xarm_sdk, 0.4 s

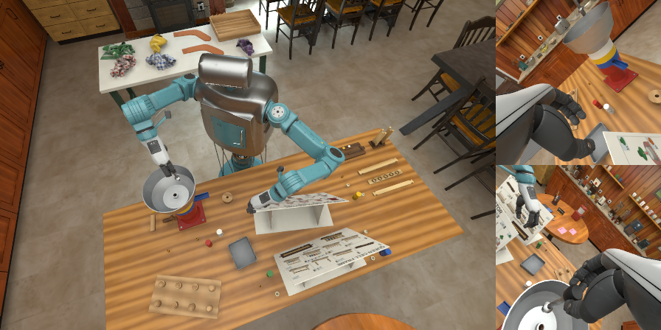R 528 -10 512, -1 0 -100, 65 76 0, 21, tips 14 29 124, 24 65 125, 6 65 125. L 470 330 336, 0 -1 -100, -70 71 -1, 34, tips 15 -22 124, 24 -71 126, 7 -71 125. Base. Camera 763 435 1233, -44 -23 -87, -43 90 -2
right.set_servo_cartesian([527.5, -9.6, 511.6, -179.7, -0.3, 139.6])
right.set_gripper_position(187)
right.move_thumb(14.5, 28.9, 123.7)
right.move_index(24.3, 64.9, 124.9)
right.move_middle(5.7, 65.1, 124.9)
left.set_servo_cartesian([469.9, 329.8, 335.8, -179.7, -0.3, -135.3])
left.set_gripper_position(300)
left.move_thumb(14.5, -22.5, 124.0)
left.move_index(23.8, -71.4, 125.6)
left.move_middle(6.7, -71.3, 125.1)
base.move(0.0, 0.0, 0.0)

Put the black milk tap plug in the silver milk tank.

right.set_servo_cartesian([564.3, -41.8, 469.6, -180.0, -0.1, 136.6])
right.set_gripper_position(54)
right.move_thumb(15.3, 39.3, 121.0)
right.move_index(22.6, 59.3, 124.1)
right.move_middle(6.5, 60.2, 122.9)
left.set_servo_cartesian([469.7, 329.7, 336.3, -179.7, -0.3, -135.3])
left.set_gripper_position(305)
left.move_thumb(14.7, -21.7, 124.0)
left.move_index(23.8, -72.0, 125.6)
